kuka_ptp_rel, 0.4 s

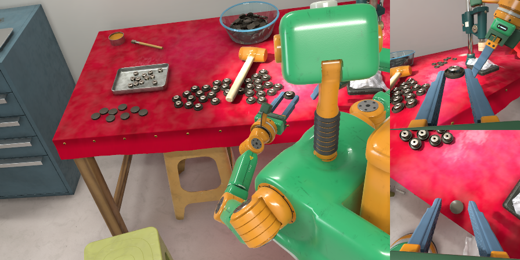R joints 84 105 -82 120 -104 65 34, 346 -399 84, 48 -13 -87, -26 -96 0, 46. L joints 40 -11 -62 70 -96 15 -53, 374 -278 127, 25 -97 -1, -97 -25 -1, 33. Torso joints 635. Camera -294 502 960, 63 -41 -66, -65 -74 -16

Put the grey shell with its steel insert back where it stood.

R: PTP_REL {A1 6.10, A2 -7.47, A3 15.73, A4 -2.53, A5 11.80, A6 18.59, A7 -8.12}
L: GRIP(25.3)
